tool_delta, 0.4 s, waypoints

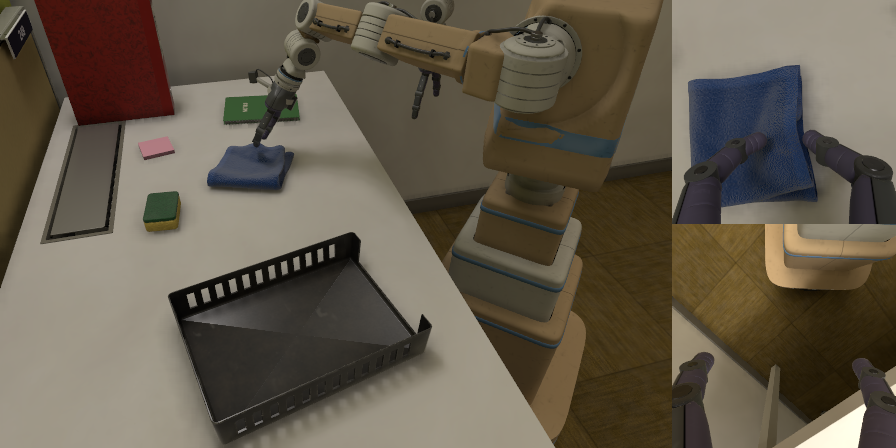R 240 599 1232, 0 100 0, -50 0 -87, 126, tips 0 -74 146, 0 74 147. L -178 611 1064, -45 89 -5, 22 17 96, 33, tips 0 26 146, 0 -24 146. Camera 672, 0 64 77, 100 0 0

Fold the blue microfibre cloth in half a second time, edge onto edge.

R500500500i500500500 L488507525502501501501t500501500i500499501
